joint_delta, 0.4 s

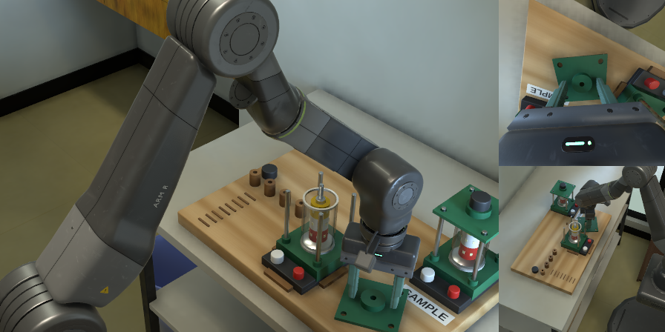R joints 10 44 89 0 47 -38, 535 -146 56, 0 0 -100, -48 88 0, 56. Torso joints 457. Base. Camera -182 -663 946, 53 60 -59, 75 -66 0

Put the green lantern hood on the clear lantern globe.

R500505502500492500474 B500500500
